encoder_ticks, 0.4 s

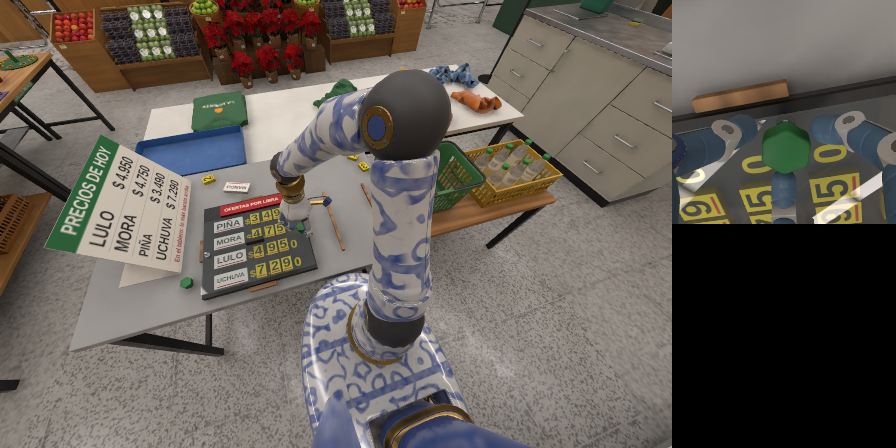R joints 14 21 37 122 -19 43 -102, 416 119 58, 0 0 -100, -74 67 0, 41, tips 0 -28 146, 25 14 146, -25 14 146. Torso joints 508. Base. Camera 7 130 670, 52 -17 -84, -30 -95 0
2202,2286,2470,3432,1834,2537,883,41,0,-28,146,25,14,146,-25,14,146,508,0,0,2048

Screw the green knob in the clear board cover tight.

2288,2314,2575,3433,1768,2551,480,41,0,-29,146,25,14,146,-25,14,147,508,0,0,2048
